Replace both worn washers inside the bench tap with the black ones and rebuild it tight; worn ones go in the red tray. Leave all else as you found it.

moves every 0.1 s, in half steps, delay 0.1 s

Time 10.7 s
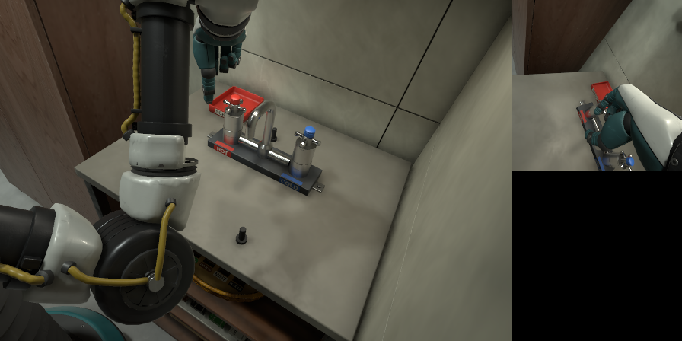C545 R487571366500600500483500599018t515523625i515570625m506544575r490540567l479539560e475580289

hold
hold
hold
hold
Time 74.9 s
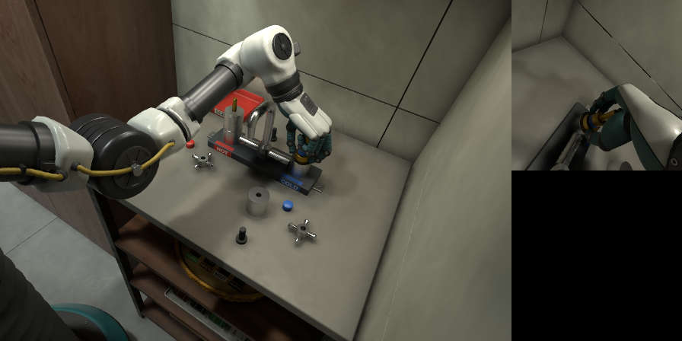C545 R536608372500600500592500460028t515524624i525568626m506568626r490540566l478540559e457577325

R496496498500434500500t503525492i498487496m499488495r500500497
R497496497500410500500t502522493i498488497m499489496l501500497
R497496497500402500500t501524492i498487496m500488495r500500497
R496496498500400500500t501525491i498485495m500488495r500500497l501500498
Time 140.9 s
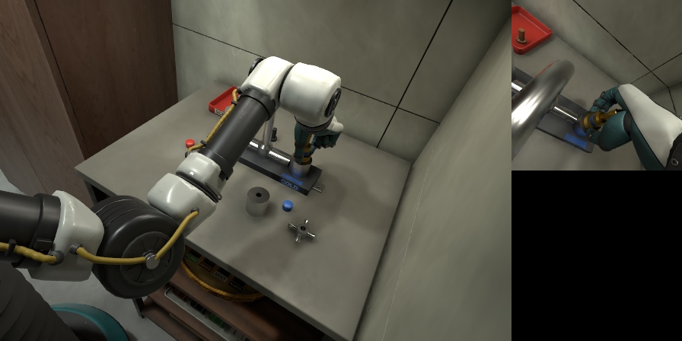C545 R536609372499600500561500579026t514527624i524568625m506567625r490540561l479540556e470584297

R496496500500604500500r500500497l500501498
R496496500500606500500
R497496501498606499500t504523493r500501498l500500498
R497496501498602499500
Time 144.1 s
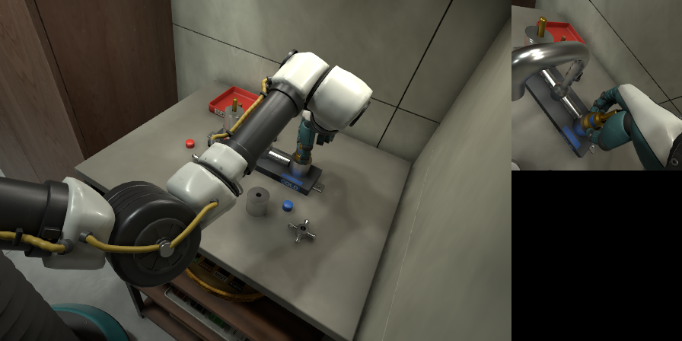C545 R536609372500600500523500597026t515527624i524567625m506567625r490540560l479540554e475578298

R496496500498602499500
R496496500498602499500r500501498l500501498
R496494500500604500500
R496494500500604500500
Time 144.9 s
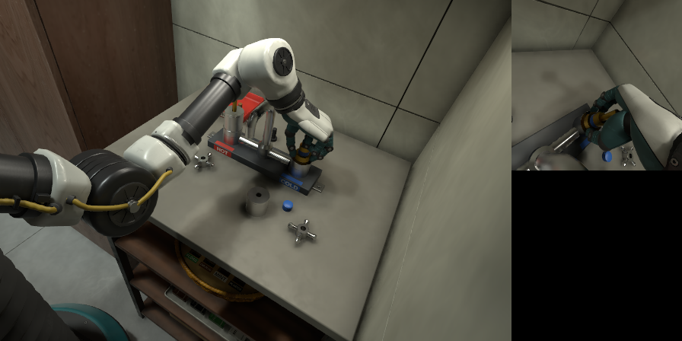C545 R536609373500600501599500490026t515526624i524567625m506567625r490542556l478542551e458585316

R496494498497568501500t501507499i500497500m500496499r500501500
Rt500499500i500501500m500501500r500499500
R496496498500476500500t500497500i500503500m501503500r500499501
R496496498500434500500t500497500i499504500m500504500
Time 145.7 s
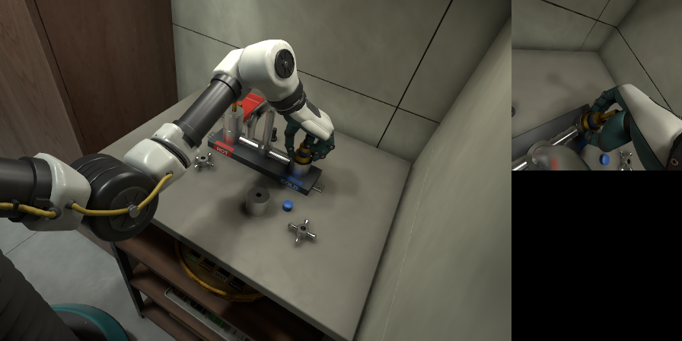C545 R536609372500600499599500516034t514522625i523571625m506572626r490541557l478542551e459585315

R498496499502396501500i500501500m500500499r500499503l501498506
R496496498502396501500r500500506l500500504
R496496498502396501500l500499502
R498494499502396501500r500500504l500500502
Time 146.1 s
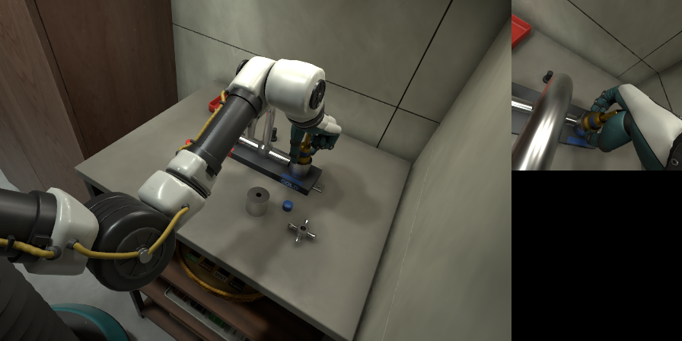C545 R536609372500600499562500578035t515522624i524572625m506572625r491540563l478540556e467586300

R500494500502400501500
R498494499501404503500
R498494499501424503500t500505500i500495500m500496500r500500501l501499502
R496494498502456501500
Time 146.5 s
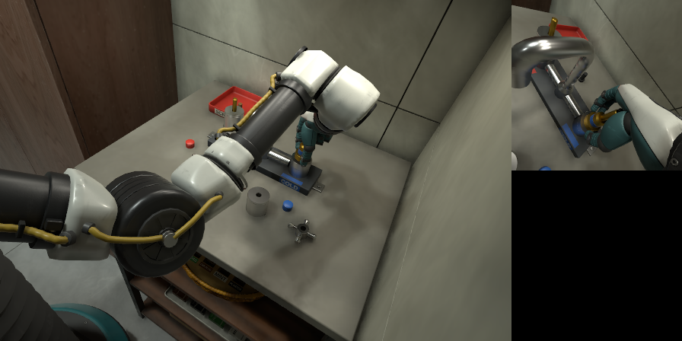C545 R536609372500600500498500600035t515522624i524572625m506572625r491540565l478540558e476576300

Rt500505500i500495500m500496500
Rt499500500i500496500m500496500
R496496498500518500500t500509498i499495499m500497499r499500499l500500499
R498496499498552499500t501518495i499491497m500492497r500500497l500500498
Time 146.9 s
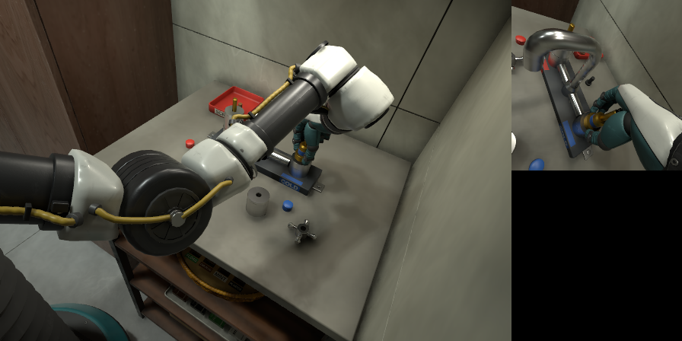C545 R536609373500600500487500599029t515524625i524567626m506568626r491540566l479539559e478571303

R497496497498580499500t503526491i498489496m500489495r500500497l501500497
R496496498501592498500t503524492r500500497
R496496500501598498500t503524493i498487497m499488496r500500497l501501497
R496496500500602500500t503523493i498486496r500500497
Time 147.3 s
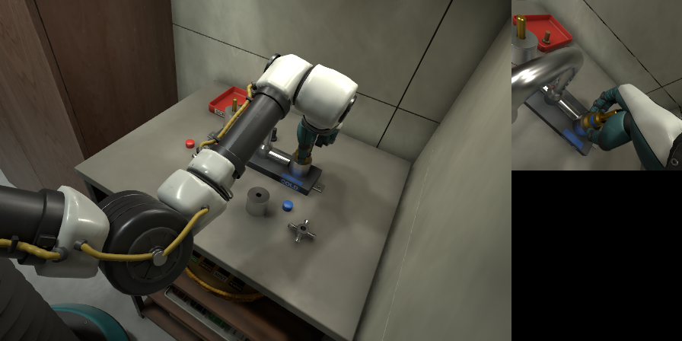C545 R536609372500600500541500591026t515527624i524567625m506568625r490540563l480539556e473581297

R497496501500604500500r500500497l500500498
R497496501500604500500r500500497l500500498
R498496499500604500500
R498496499498604499500
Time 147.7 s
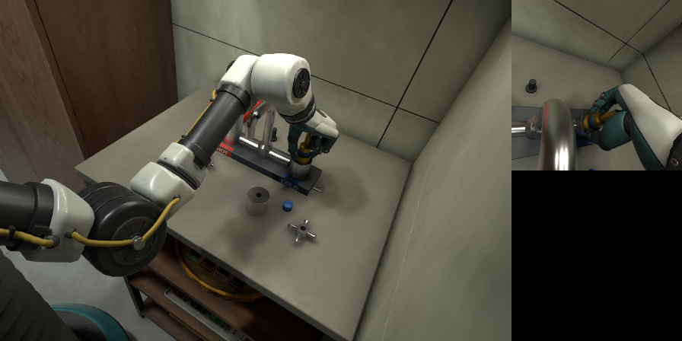C545 R536609373500600501591500541025t514527624i524567625m505567625r491540559l479539553e463588305

R496496498498604499500t504524492r499501498l500501499
R498496499498602499500
R498494499498596499500t503518495i499490498m500492497r500501499
R496494498498562499500t501506499i500497499m500497499r500500501l500499500
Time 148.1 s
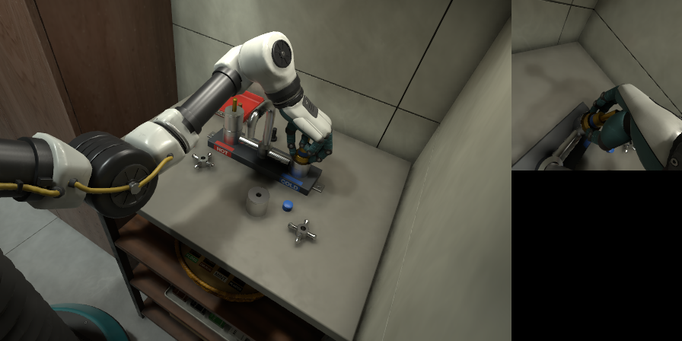C545 R536609373500600500595500470025t515527624i524567625m505567625r490541557l479540552e457581321

R496494498500522500500t500499500i500501500m500501500r501499501l500499501
R496496498500472500500t500497500i499503500m500503500
R496496498500430500500t500496500i499504500m500504500
R497496497500406500500
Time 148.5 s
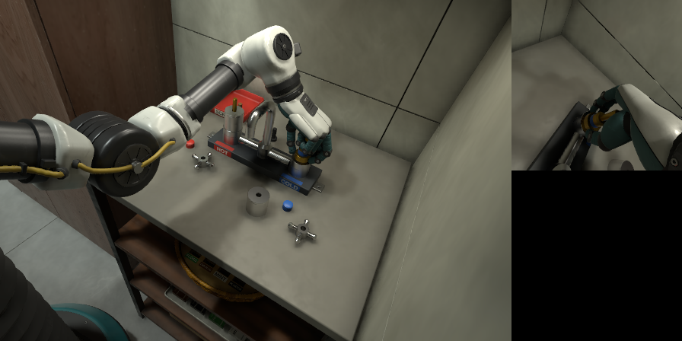C545 R536609373500600500594500466031t515524624i524569626m505570625r491540558l478540553e457577326

R497494497500398500500t500497500
R498496499500398500500t500499500r499500503l500500503
R498496499502396501500m501500500
R498496499502396501500
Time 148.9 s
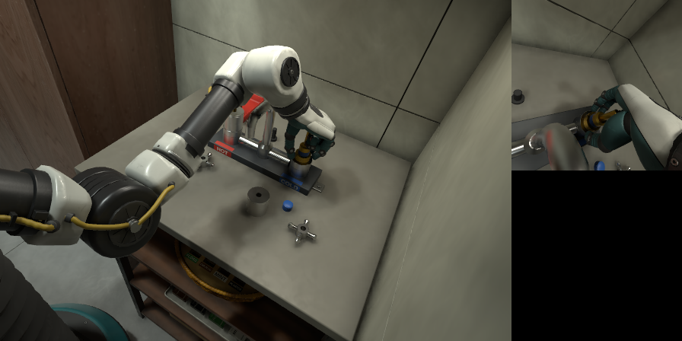C545 R536609372500600499593500536036t515521624i524572626m505572625r491540560l478539555e460587310

R496496498502396501500r500500502l500500502
R498496499502396501500r500500502
R498494499502398501500r500500502l501500502
R498494499502400501500r500500502
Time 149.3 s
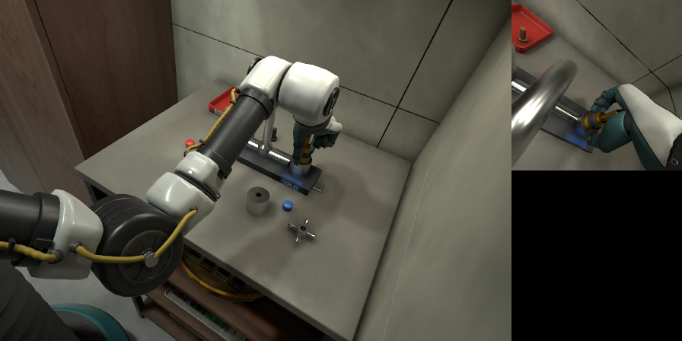C545 R536609372500600499546501589036t515521624i524572626m506572625r490540563l478539557e470584298

R498494499502404501500t500502500i500498500m500499500r500501503l501500502
R498494499502426501500t500506500i500495500m500495500
R498494499502460501500i500495500
Rt500502500i500495500m500495500
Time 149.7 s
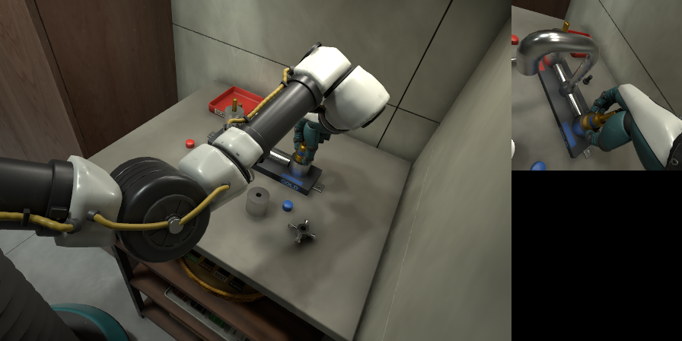C545 R536609373500600500488500599030t515524625i524569626m506569625r490540566l479539559e477573302

R496496498500498500500t500502500i500498500m500499500
Rt501512497i499495498m500496498r500500498l500500499
R497496497t502521494i499491497m500492496r500500497l500500497
Rt502526492i499488497m499489496
R496494498500508500500t502524492r500500497l501500497
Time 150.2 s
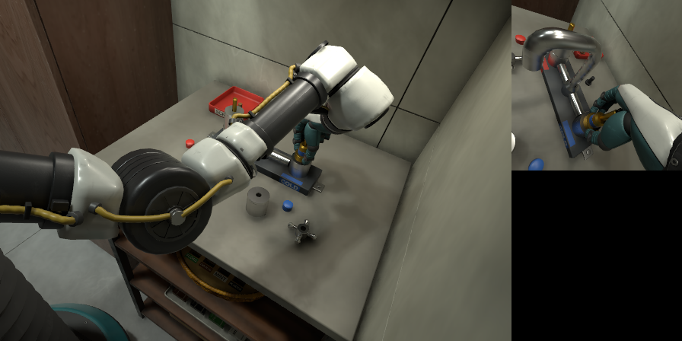C545 R536609372500600500486500599027t515526624i524567625m506568625r490540564l479539558e478571304

R496494498500538500500i498487496m500488496r500500497
R496496498500570500500m500489496l501501498
R496496500500590500500r500500497l500500498
R496496500500596500500
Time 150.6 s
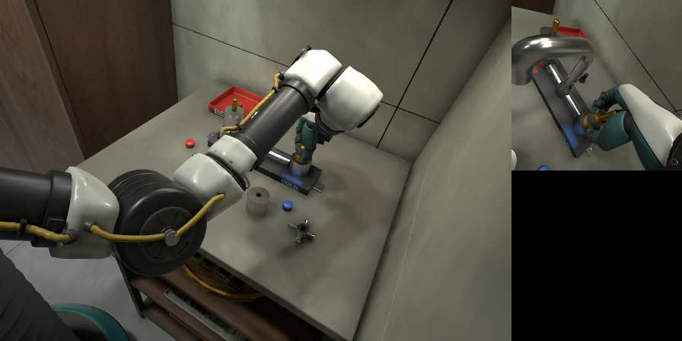C545 R536609372500600500510500599025t514527624i525567625m506567625r490540561l479540555e476577299

R496496500500600500500r500501497l500500498
R496496500500602500500
R496496500498606499500
R497494501498604499500r499501498l500501499
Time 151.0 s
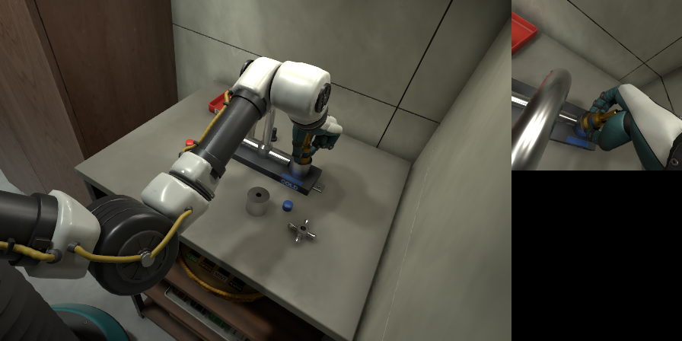C545 R536609372499600501572500570025t514527624i524567625m506567625r491541558l479540553e467586300

R497496501498604499500
R497496501498604499500
R496494498498604499500t504524492r500501499l500501499
R496494498500602500500t504523493m500490496
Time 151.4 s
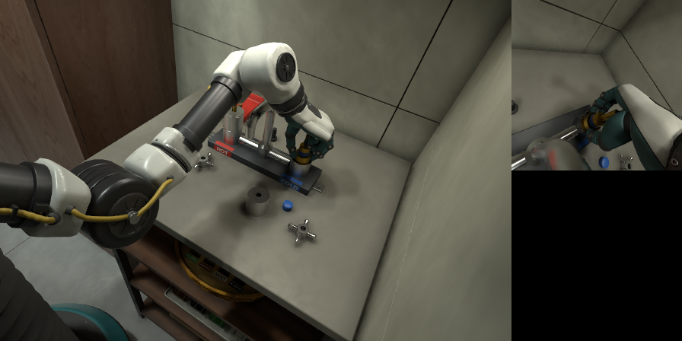C545 R536609373500600501600500504025t514526624i524566625m506567625r490542556l478541552e458585315

R496494498500576500500t502511498i499494499m500495499
R496494498498542499500t500499500i500501500m500501500r500499500l500499501
R496494498499492502500t500498500i500502500m500502500
R496496498499444502500t500496500i500504500m500504500
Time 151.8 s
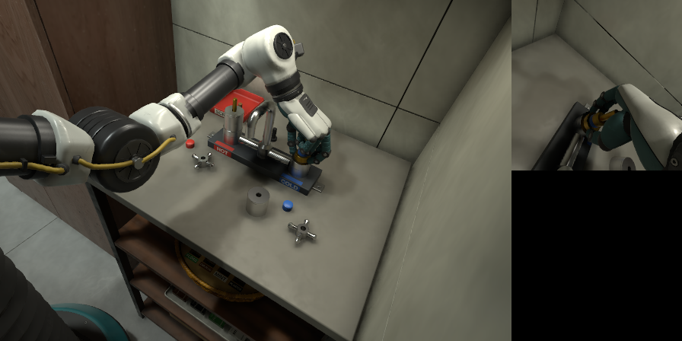C545 R536609373501600500588500452027t514525624i525567625m506568625r490542556l478542551e457575327

R496496498500412500500
R497496497500400500500
R498496499500398500500t501499500i500501500r500499502l501499502
R498496499500396500500i499501500r500499506l501498503
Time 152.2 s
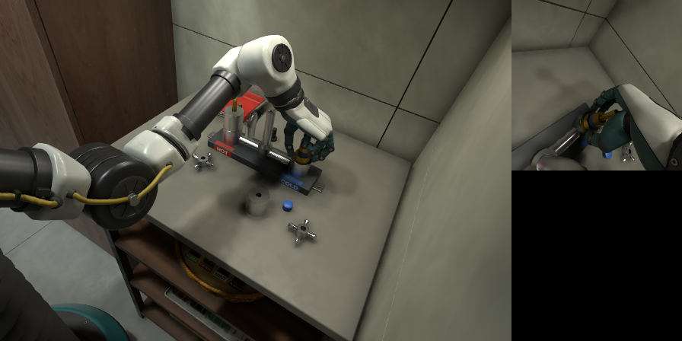C545 R536609372500600500600500501035t513522624i525571625m506572625r490541556l478541552e458585316

R498496499502398501500r500499505l501499505
R496496498502398501500
R496496498502396501500r500500502l501499503
R498496499502396501500r500500502l500500502
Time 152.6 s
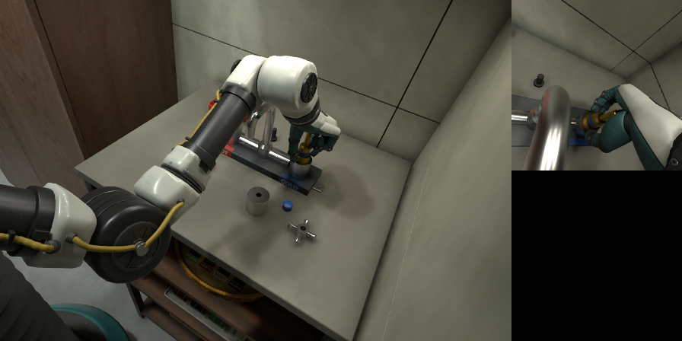C545 R536609372500600499574501568035t514522624i524572625m506572625r490540562l479539556e466587301

R500494500502398501500r500500502l500500502
R498494499501402503500r500500502
R498494499502414501500t501505500i500495500m500495500r500500503l500500501
R496494498502446501500r500500502
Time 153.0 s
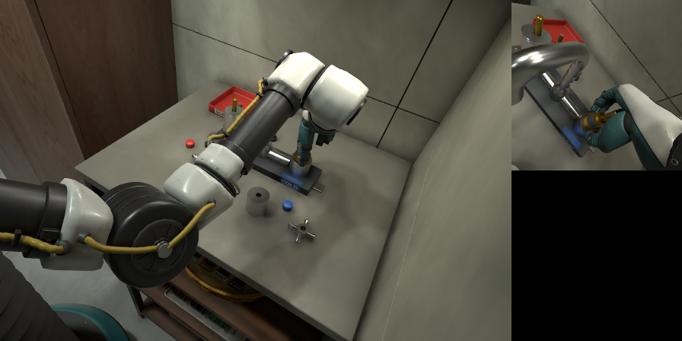C545 R536609372500600499511501599035t514522624i524572625m506572625r490540564l478539559e476577299

R496496498502476501500t500505500i500495500m500495500
Rt500502499i500499499m500499499
Rt501512497i499495498m500495498r500500498l501501499
Rt501521494i499491497m500491496r500500497l501501497
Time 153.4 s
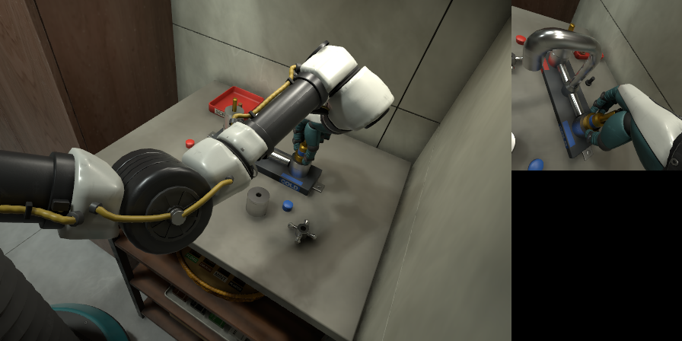C545 R536609373500600500485500599029t515524625i524568626m506568626r490540566l478539559e478571304

Rt502524493i499489497m500489496r500500497
R496494498500502500500i499488497m500489496r500500497l501500498
R496494498498526499500t502530489i498485496m500485494r500500497l500500498
R496494498498560499500t502531488r500500497l500500498
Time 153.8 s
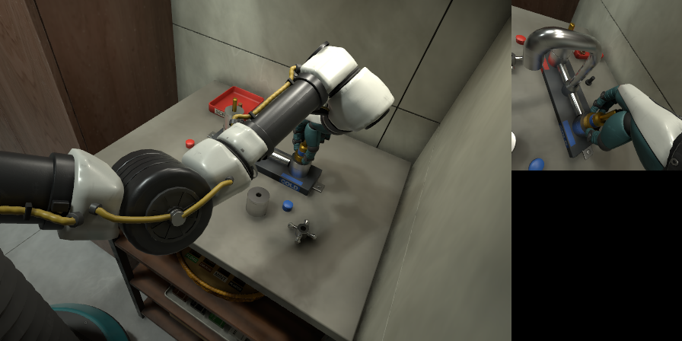C545 R536609372500600500486500599026t516526624i524567625m506567625r490540563l479540556e478571303

R496494498501584498500t503533488i497484495m499484494r500500497l500500498
R496494498501592498500r500501497l500501498
R496496500500598500500
R497496501500602500500t504531488r500501498l500501498
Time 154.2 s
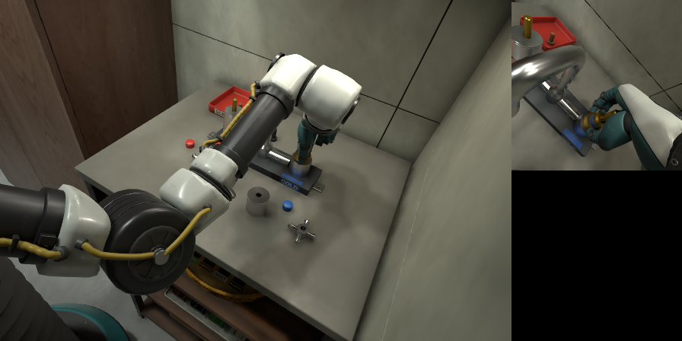C545 R536609372500600500536500593025t514527624i524567625m505567625r490540559l479540554e473582297

R497496501500602500500t504530488
R498496499500604500500t504529489i498485495m501485494r499501499l500501498
R498496499498606499500t504528490i498485496r499501499
R498496499498604499500
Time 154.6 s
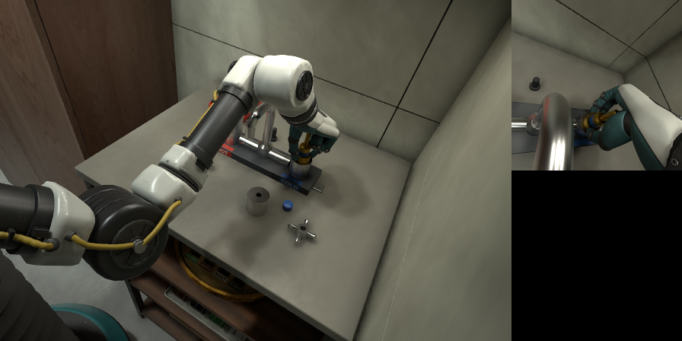C545 R536609373499600501589500546025t514527624i524566625m505567625r490541557l478541552e463588305

R497496501498602499500
R498496499498602499500t504526491i497487496m499487495r500502499
R496494498498588499500t503517495i498492498m500491497r500501500
R496494498498556499500t501504499i500498499m500498499r500499500
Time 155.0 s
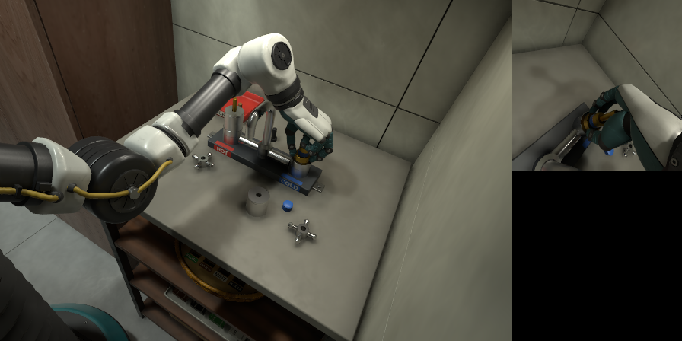C545 R536609373500600501597500475025t514527624i524566625m506567625r490542556l478542551e457581322

Rt500498500i501501500m500501500
R495494496499490502500t500497500i500504500m500503500
R495494496499466502500t501493500i500507500m500507500r500500502l500499501
R497496497500446500500t501494500i499507500r500499504l501497503
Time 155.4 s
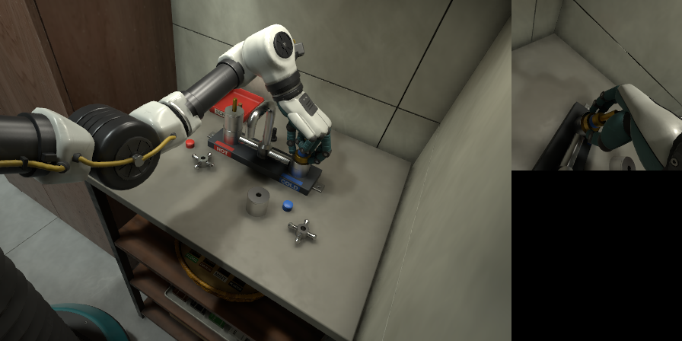C545 R536609373500600500589500455030t514524624i525568625m506570626r490541556l478542551e457575327

R498498499502430501500t501497500i499503500m500502500l500499504
R498498499502412501500t501500500r500499506l500499503
R499496497500398500500l501500505
R497496497500390500500t500501500r500500504l501499504
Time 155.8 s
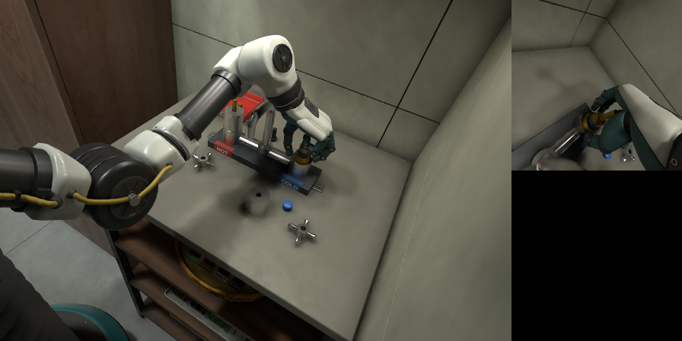C545 R536609373499600500600501501040t515519624i524574625m506574626r490540561l478540554e458585316

R498496499500390500500t500501500r500500502l501500504
R498496499502390501500r500500502l500500502
R498494499502392501500
R498494499502398501500
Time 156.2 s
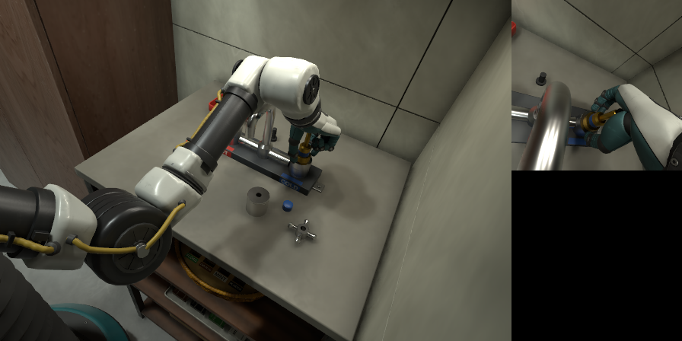C545 R536609372500600499570501571039t515520624i524574625m506573626r490540565l479539559e467586300

R500494500502402501500
R498496499502412501500
R498494499502422501500
R498494499502430501500t500503500i500496500m500496500
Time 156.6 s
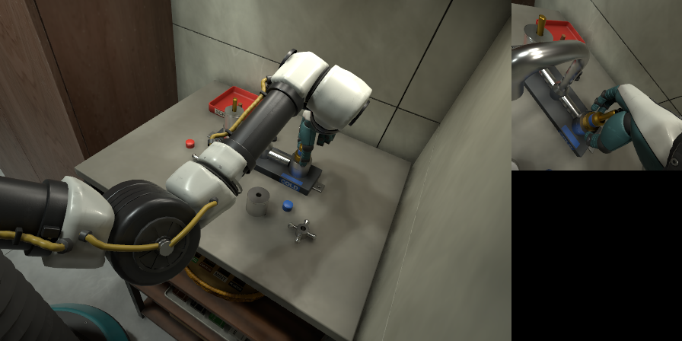C545 R536609372500600499509501600038t515520624i524574625m506573626r490540566l479539560e476577299

R497494501502450501500t500510500i500490500m500495500
R494496499500474500500i500495500m500494500
R495496498500490500500t500501500i500494500m500494500
Rt500501500i500498500m500497500
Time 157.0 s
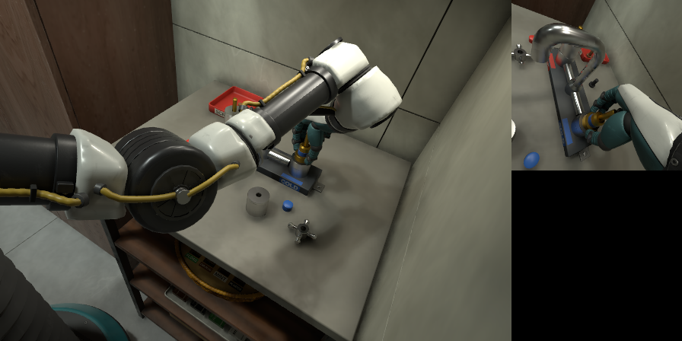C545 R537609373500600500473500596029t515525625i524568626m506569626r490540566l479539560e479566308

Rt501512497i499492498m500495498r500500499l500500499
Rt503526492i498487496m500490495r500500497l500500497
Rt504536486i497482494m499485493l501500497
Rr500500497
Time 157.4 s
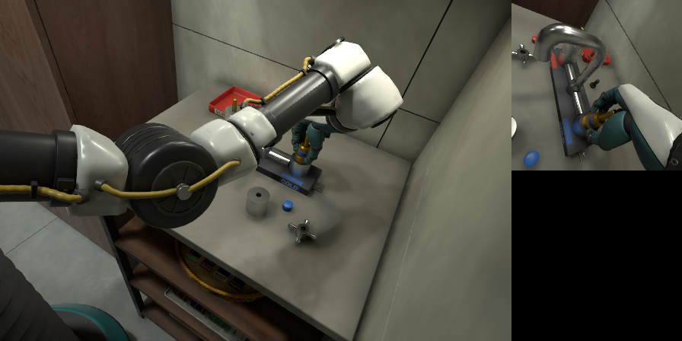C545 R537609373500600500472500596026t514526624i524567626m506566625r490540564l478539558e479565308

Ri497481494r500500497l501501498
Rm500485494l501501498
Rr500500497l500500498
Rl500500498
Rr500501497l500500498
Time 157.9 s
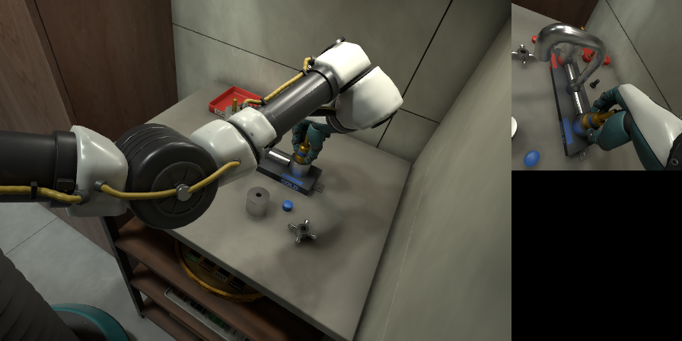C545 R537609372500600500472500596025t514527624i523567626m506566625r490540560l479540554e479565308

hold
R495494498t505533487m500486494r500501498l500501498
hold
hold
R495494498498516499500t505532488i498481494r500501499l500501499
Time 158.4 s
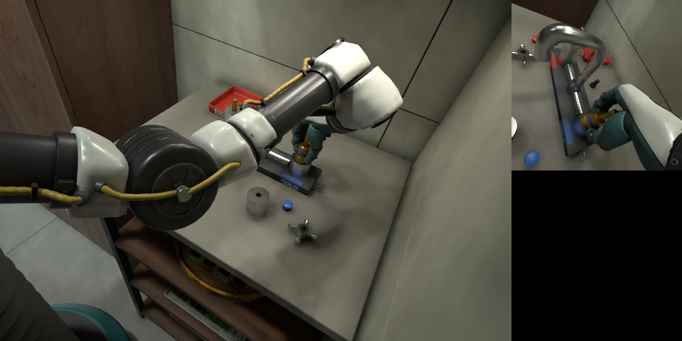C545 R536609372500600500472500596025t514527624i523567626m506566625r490541557l478541552e479566308

R495494498498532499500
R495494498500540500500
R495494498500540500500t506531488i498482494r499502499
R495494498501540498500
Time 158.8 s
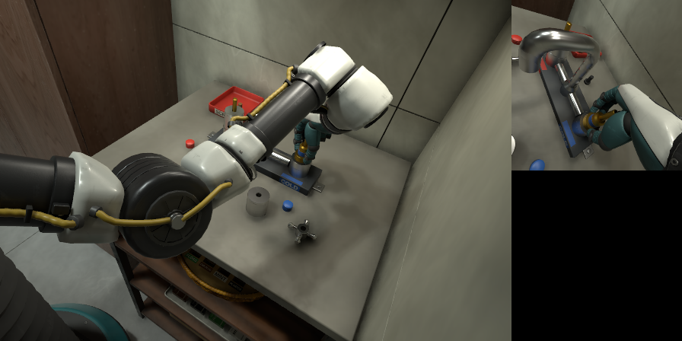C545 R536609372500600500492500600025t512527624i524567626m506567625r490542556l478542551e478572303

R495494498501540498500t507530489m500486495
R495494498500538500500t508530489i497483494
R496494498500540500500
R496494498500540500500t510529490
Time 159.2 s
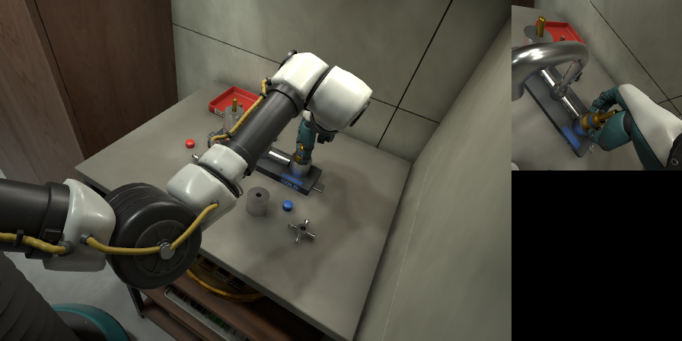C545 R536609372500600500520500598025t511527624i525566626m506567625r490543556l478542551e475578297

R495494498500540500500
R496494498500540500500t511528491i496484495m499487495
R496494498500538500500t512527491
R496494498500530500500
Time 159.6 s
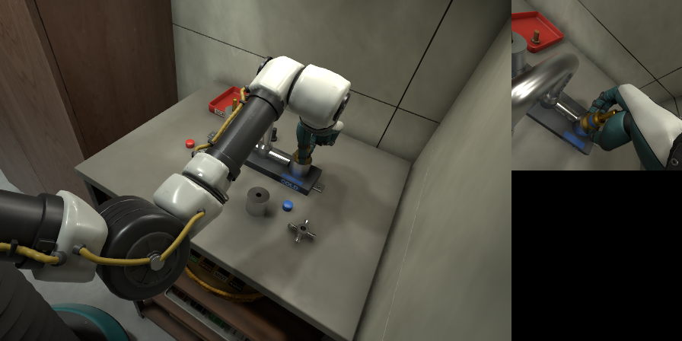C545 R536609372499600501546500589024t510527624i526566626m506567625r490543556l478542551e472583296

R496494498498522499500t513527491
R499494497498516499500i496485495
R499494497500514500500
R496496498500498500500
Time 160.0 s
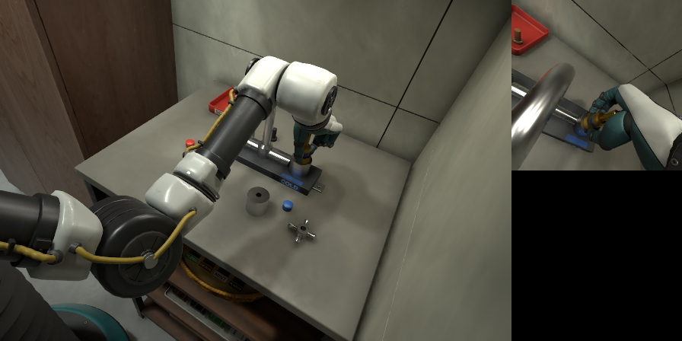C545 R536609372499600500558500582024t513527624i525566626m505567626r490543556l478542551e470585297

hold
hold
hold
hold
R496496498501516498500t511528490i496484495m500486494
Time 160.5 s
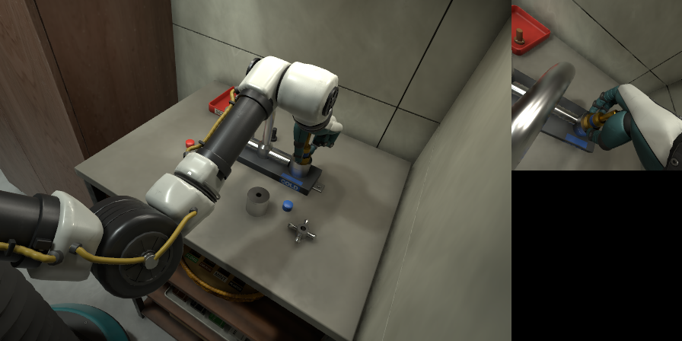C545 R536609372499600500556500583025t514527624i525566626m505567626r490543556l478542551e470585297

R496496498501530498500
R499496497498536499500
R499496497498536499500t510529489i497483494m500485493
R499496497498538499500
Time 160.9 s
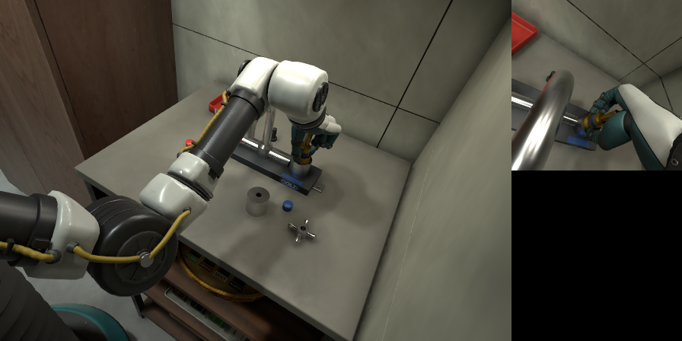C545 R536609373500600500568500574025t514527624i524566626m505568625r490543556l478542551e468586299

R499496497500538500500t511531488m500484493
R500494496500538500500t511532487i497482494m500483493
R500494496501534498500t513533487m500482493
R500496496499524497500t514533486
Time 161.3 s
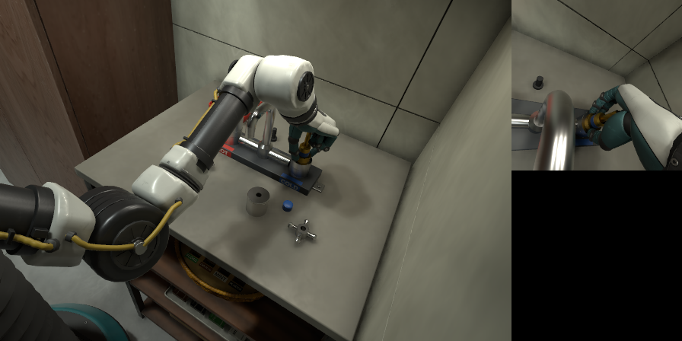C545 R535609373500600500584500555024t511527624i525565625m506568625r490543556l478542551e464588303

R497496497500498500500t515533486
R498496495t506531487m499481492
hold
hold
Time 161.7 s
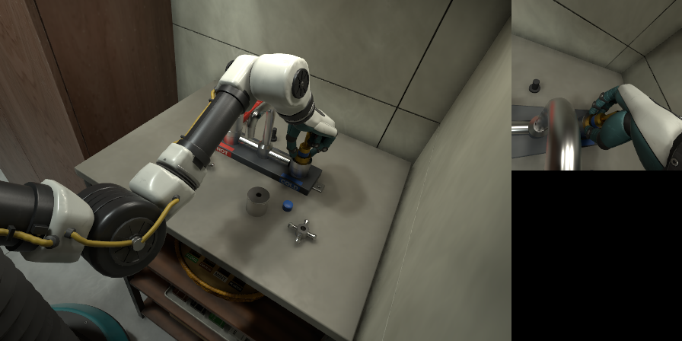C545 R535609373500600501586500552022t519529624i525563625m506569625r490543556l478542551e463588304

Rt504530488
Rt503526490i497487495m500483493
R501494492498496499500t501511497i498494498m500493498
R505494489498488499500t500499500i500501500m500501500
R505494489498488499500t500497500i500503500m500503500
